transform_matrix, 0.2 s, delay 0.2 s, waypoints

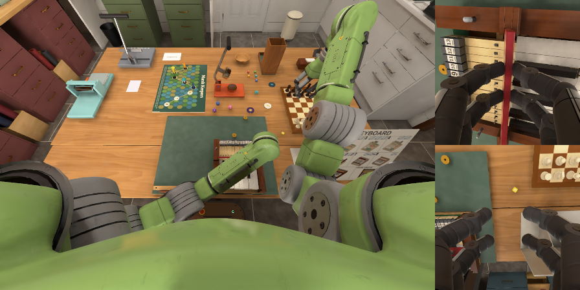R 581 -377 1103, 0 0 -100, 0 -100 0, 34, tips 18 -25 147, 18 25 147, -18 25 147, -18 -25 147. L 359 -151 906, 24 1 -97, -97 -2 -24, 2, tips 18 9 146, 18 -9 147, -18 -10 146, -18 8 146. Base. Head 0 63. Camera 97 -2 1561, 45 0 -89, 0 -100 0
right matrix: 1.000 -0.005 0.004 0.581 -0.005 -1.000 0.000 -0.377 0.004 0.000 -1.000 1.103; gripper: 0.034; thumb: 0.018 -0.025 0.147; index: 0.018 0.025 0.147; middle: -0.018 0.025 0.147; ring: -0.018 -0.025 0.147
left matrix: 0.020 -0.969 0.245 0.359 -1.000 -0.019 0.006 -0.151 -0.002 -0.245 -0.970 0.906; gripper: 0.002; thumb: 0.018 0.009 0.146; index: 0.018 -0.009 0.147; middle: -0.018 -0.010 0.146; ring: -0.018 0.008 0.146
base: 0.000 0.000 0.000
head: 0.000 1.101

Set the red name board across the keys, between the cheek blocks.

left matrix: 0.019 -0.997 0.080 0.365 -1.000 -0.018 0.009 -0.151 -0.007 -0.080 -0.997 0.902; gripper: 0.000; thumb: 0.018 -0.008 0.137; index: 0.018 0.014 0.135; middle: -0.018 0.014 0.133; ring: -0.018 -0.014 0.135
base: 0.000 0.000 0.001
head: 0.000 1.098
